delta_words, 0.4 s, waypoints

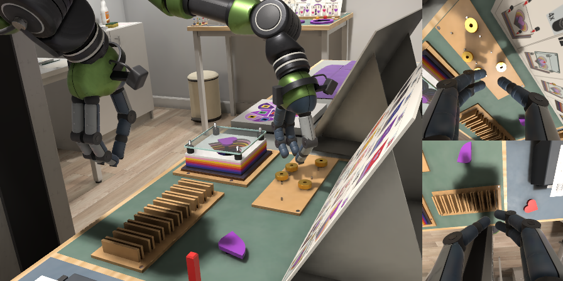R -162 243 618, 0 100 0, -49 0 -87, 7, tips 0 -13 145, 12 11 146, -12 11 146. L 126 343 794, -2 100 3, 34 4 -94, 19, tips 0 17 143, 12 -19 145, -12 -19 145. Base. Camera 414, -3 36 93, 100 8 0

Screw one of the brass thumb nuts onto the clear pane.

R right 0 open 1t500500500i500499500m500499500 L right 14 down 19 near 15 ccw 9 open 9t500506502i500497501m500497502 B500500500
